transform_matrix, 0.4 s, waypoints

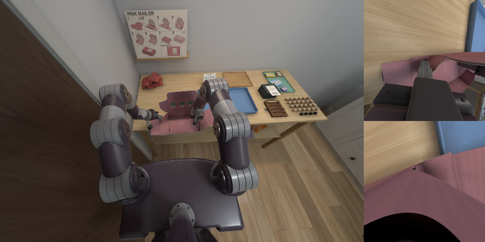R 500 -138 816, 10 0 -99, -14 -99 -1, 7. L 523 128 845, 33 -55 -77, -16 -83 53, 0. Base. Camera 7 -2 1622, 52 -3 -85, -6 -100 0
right matrix: 0.985 -0.136 0.104 0.500 -0.137 -0.991 -0.001 -0.138 0.103 -0.013 -0.995 0.816; gripper: 0.007
left matrix: 0.931 -0.157 0.330 0.523 0.053 -0.835 -0.548 0.128 0.361 0.528 -0.769 0.845; gripper: 0.000
base: 0.000 0.000 0.000

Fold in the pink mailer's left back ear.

right matrix: 0.985 -0.136 0.111 0.502 -0.137 -0.991 0.007 -0.138 0.109 -0.022 -0.994 0.807
left matrix: 0.932 -0.175 0.317 0.495 0.052 -0.801 -0.596 0.064 0.358 0.572 -0.738 0.844
